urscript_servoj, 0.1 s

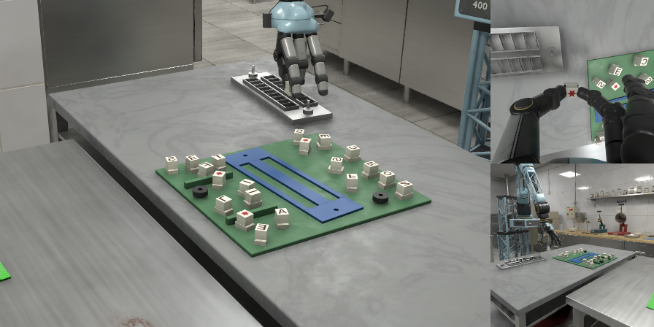R joints 51 38 18 118 -8 27 -91, 539 -306 118, 6 11 -99, 46 88 13, 16, tips 0 -22 175, 30 97 176, 0 18 177, -30 95 176. Torso joints 653. Camera 1883 733 702, -68 -60 -42, -66 75 2
servoj([0.8909, 0.6635, 0.3167, 2.0528, -0.1414, 0.4704, -1.5929])
rq_move(228)
set_thumb([0.000, -0.022, 0.175])
set_index([0.030, 0.097, 0.176])
set_middle([0.000, 0.018, 0.177])
set_ring([-0.030, 0.095, 0.176])
set_torso([0.653])

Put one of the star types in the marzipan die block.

servoj([0.9191, 0.6437, 0.2266, 2.0605, -0.0339, 0.4387, -1.4054])
rq_move(253)
set_thumb([0.000, -0.007, 0.169])
set_middle([0.000, -0.007, 0.167])
